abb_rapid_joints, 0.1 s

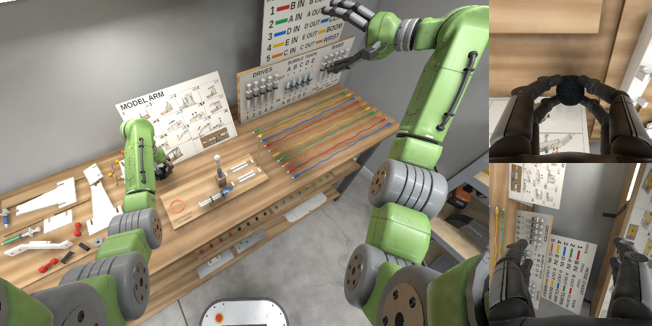R joints 26 28 64 40 98 -109 -16, 698 -248 511, 67 66 -34, 15 33 93, 126, tips 18 -74 147, 18 74 147, -18 74 147, -18 -74 147. L joints 13 28 13 62 40 -121 -33, 610 321 50, 7 5 -100, -48 88 0, 23, tips 18 19 146, 18 -20 146, -18 -20 146, -18 20 146. Torso joints 788. Base. Head -2 53. Camera 110 -2 776, 60 -2 -80, -3 -100 0
T_ROB_R: MoveAbsJ [25.9,28.3,64.0,40.4,97.8,-109.4,-16.3], vmax, fine, tool0;
T_ROB_R: g_MoveTo 126.1;
T_ROB_R: Set_thumb [18.4,-73.9,146.6];
T_ROB_R: Set_index [18.4,73.9,146.6];
T_ROB_R: Set_middle [-18.4,73.8,146.7];
T_ROB_R: Set_ring [-18.4,-73.8,146.7];
T_ROB_L: MoveAbsJ [12.5,27.5,12.9,62.3,39.9,-121.1,-32.7], vmax, fine, tool0;
T_ROB_L: g_MoveTo 23.0;
T_ROB_L: Set_thumb [18.4,19.2,146.1];
T_ROB_L: Set_index [18.4,-19.9,146.1];
T_ROB_L: Set_middle [-18.4,-20.5,146.3];
T_ROB_L: Set_ring [-18.4,20.3,146.3];
Set_torso [787.8];
Set_base [0.0,0.0,0.0];
Set_head [-1.5,53.2];

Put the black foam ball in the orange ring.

T_ROB_R: MoveAbsJ [26.0,28.2,64.1,40.5,97.8,-109.5,-16.3], vmax, fine, tool0;
T_ROB_R: Set_thumb [18.4,-73.8,146.7];
T_ROB_R: Set_index [18.4,73.6,146.7];
T_ROB_R: Set_middle [-18.4,73.6,146.7];
T_ROB_R: Set_ring [-18.4,-73.6,146.7];
T_ROB_L: MoveAbsJ [11.3,22.0,19.2,66.3,45.2,-129.9,-17.7], vmax, fine, tool0;
T_ROB_L: g_MoveTo 20.7;
T_ROB_L: Set_thumb [18.4,17.7,145.9];
T_ROB_L: Set_index [18.4,-18.4,145.9];
T_ROB_L: Set_middle [-18.4,-18.7,146.2];
T_ROB_L: Set_ring [-18.4,18.6,146.2];
Set_base [-0.1,0.0,0.0];
